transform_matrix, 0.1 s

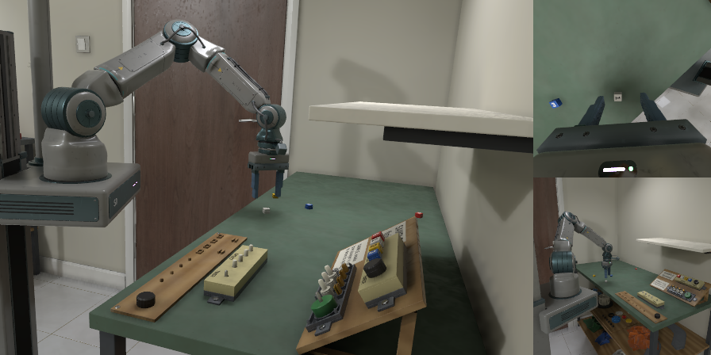R 550 140 866, 0 0 -100, -92 -38 1, 64. Base. Camera 450 -1057 1164, 8 98 -20, 100 -7 6
matrix: 0.381 -0.925 -0.005 0.550 -0.925 -0.381 -0.003 0.140 0.001 0.006 -1.000 0.866; gripper: 0.064
base: 0.000 0.000 0.000

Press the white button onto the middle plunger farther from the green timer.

matrix: 0.302 -0.953 0.000 0.554 -0.953 -0.302 -0.002 0.159 0.002 0.001 -1.000 0.855
